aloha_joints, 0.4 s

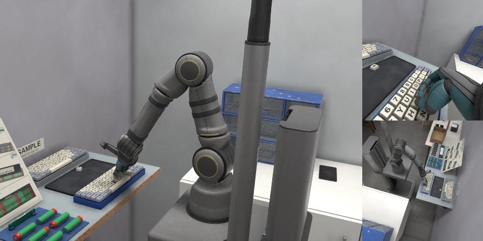R joints 6 10 11 140 92 -38 0, 430 -77 35, 50 4 -86, 3 -100 -3, 0, tips 14 33 91, 16 43 92, 6 36 62. Torso joints 572. Base. Camera -237 980 635, 36 -88 -31, -92 -39 4
[0.106, 0.170, 0.188, 2.448, 1.609, -0.671, 0.000, 0.00, 0.014, 0.033, 0.091, 0.016, 0.043, 0.092, 0.006, 0.036, 0.062, 0.572, 0.000, 0.000, 0.000]

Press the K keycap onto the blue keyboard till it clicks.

[0.102, 0.206, 0.184, 2.446, 1.564, -0.675, 0.054, 0.01, 0.014, 0.035, 0.089, 0.016, 0.040, 0.090, 0.006, 0.036, 0.060, 0.572, 0.000, 0.000, 0.000]
